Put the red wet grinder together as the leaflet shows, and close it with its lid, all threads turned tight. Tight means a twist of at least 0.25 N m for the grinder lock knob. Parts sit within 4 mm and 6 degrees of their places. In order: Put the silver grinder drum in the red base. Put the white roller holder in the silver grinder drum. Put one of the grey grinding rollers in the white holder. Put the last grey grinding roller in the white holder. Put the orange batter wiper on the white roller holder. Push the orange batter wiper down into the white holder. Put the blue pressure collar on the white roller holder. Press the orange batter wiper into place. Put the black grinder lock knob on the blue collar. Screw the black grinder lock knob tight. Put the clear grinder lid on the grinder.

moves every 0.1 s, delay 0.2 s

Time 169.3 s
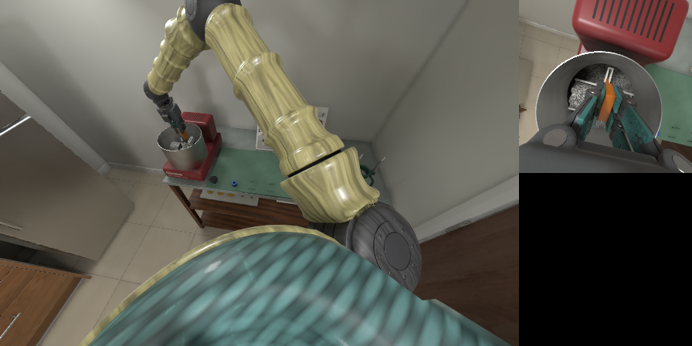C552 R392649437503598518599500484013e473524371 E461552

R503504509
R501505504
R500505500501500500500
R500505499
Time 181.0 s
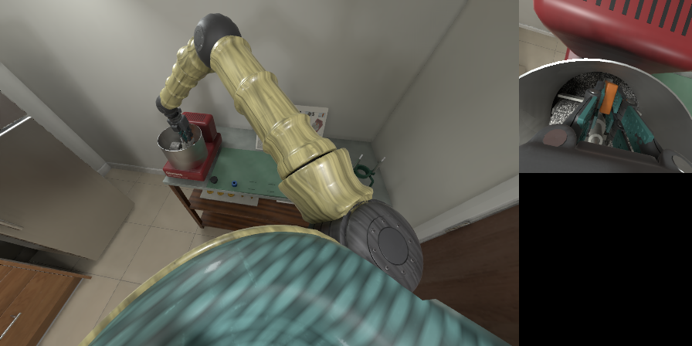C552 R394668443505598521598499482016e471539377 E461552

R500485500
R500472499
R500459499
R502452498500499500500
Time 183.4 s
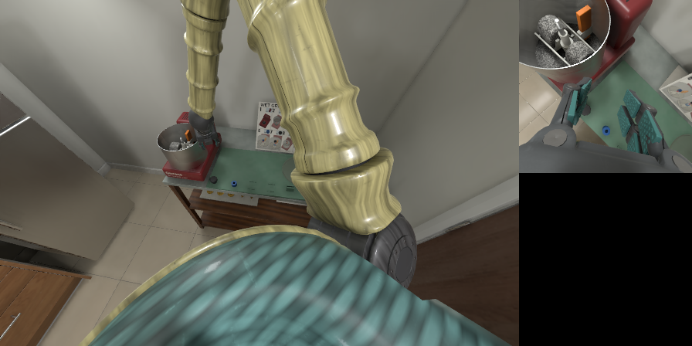C552 R436648407484589544593500536056e488488352 E461552

R524522483504491502500
R524527479505490503500
R526533476505488503500
R527537476505487504500e548551540
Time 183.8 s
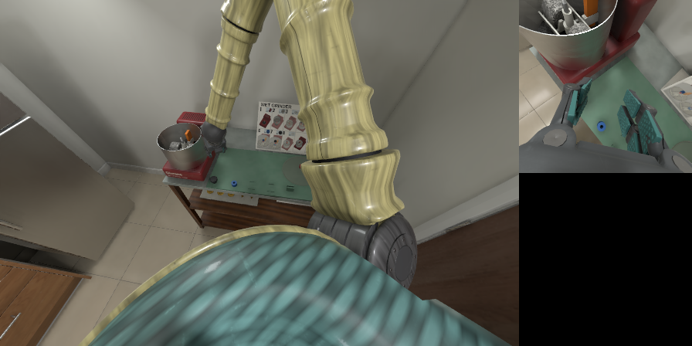C552 R445655400477586546589499546056e508496368 E461552

R527541478505487504500e545556537
R523544480505487504500e540560533
R519544483505487504500e532560526
R514540486504488504500e527552520
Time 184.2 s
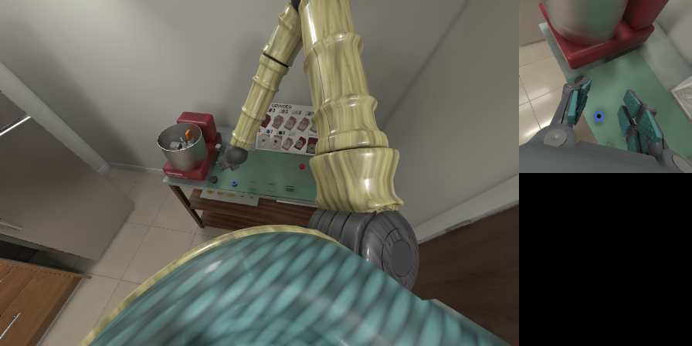C552 R457673389462580546577499564056e533525389 E461552

R510534490503490504500e520543514
R506524494502494503500e513530509
R503515497501496501500
R501509498501497500500
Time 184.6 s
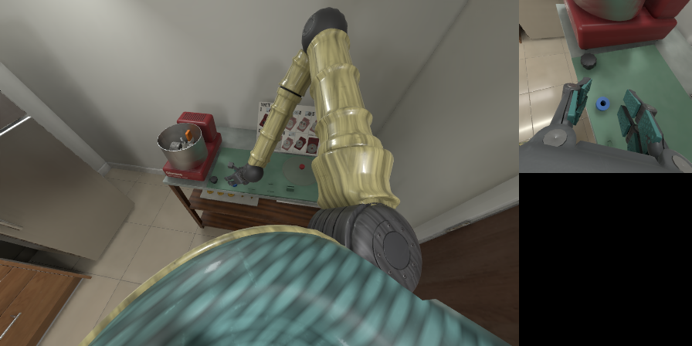C552 R463688384451575544567499574056e540542395 E461552

R501506498500498500500
hold
hold
R500500500
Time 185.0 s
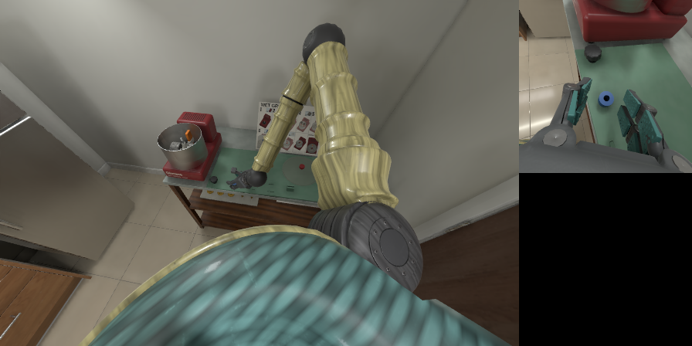C552 R464693383448574543563499577056e542548397 E461552

hold
R499502501
R496510507
R494517512
R493518511
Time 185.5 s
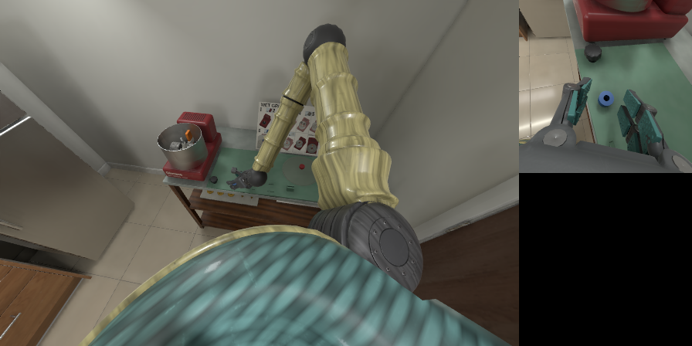C552 R464694383448574542563500578056e542548397 E461552

R493513508
R495507504
R496503502500500500460
R498502500500500500460
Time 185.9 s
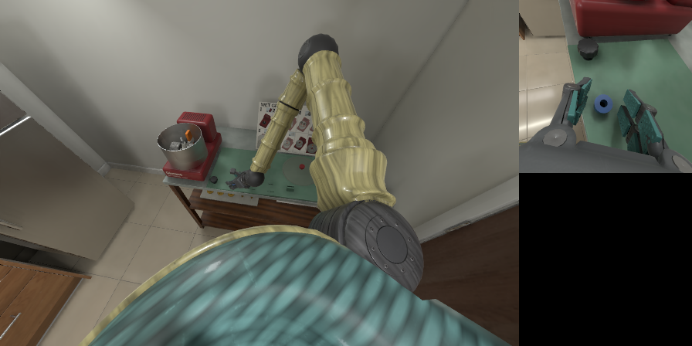C552 R461701387448574542563500577056e539554398 E461552

R500502500500500500460
R500500500500500500467
hold
hold
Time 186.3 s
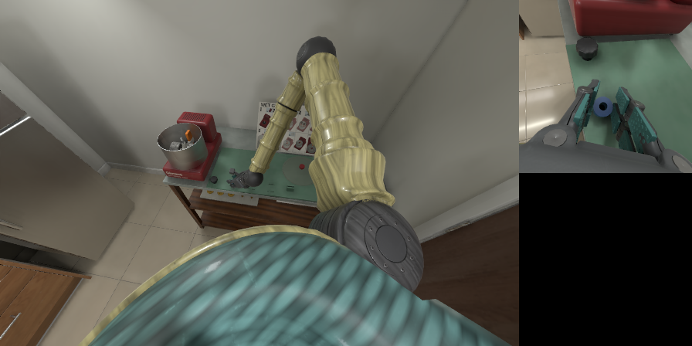C552 R460702388448574542563500578030e539555398 E461552

hold
hold
R498488501e500488498
R495475502e500476495
R491463504e500463492
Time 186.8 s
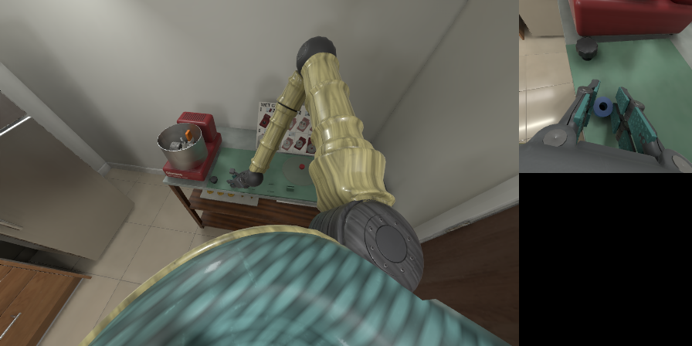C552 R460702388448574542563500577030e539555398 E461552

R486456506e497457489
R483452508e493453485
R481452509e492453483
R479453510e491454482
